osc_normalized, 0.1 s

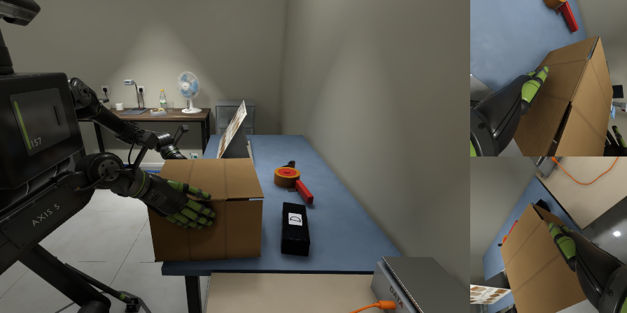R 471 -76 198, 23 93 -28, 67 -36 -65, 29, tips 55 104 74, 27 143 97, 5 153 102, -17 145 98, -40 122 87. L 453 105 116, 29 -95 -15, -65 -31 70, 28, tips 55 -104 74, 26 -141 100, 4 -153 102, -17 -145 98, -40 -124 84. Base. Camera 587 -629 498, 1 93 -37, 100 -1 0

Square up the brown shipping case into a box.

[-0.005, 0.002, -0.045, 0.001, -0.108, -0.009, 0.38, 0.000, 0.000, 0.000, 0.000, 0.000, 0.000, 0.000, 0.000, 0.000, 0.000, 0.000, 0.000, 0.000, 0.000, 0.000, -0.002, -0.015, -0.007, 0.040, -0.107, 0.023, 0.40, 0.000, 0.000, 0.000, 0.000, 0.000, 0.000, 0.000, 0.000, 0.000, 0.000, 0.000, 0.000, 0.000, 0.000, 0.000, 0.000, 0.000, 0.000]
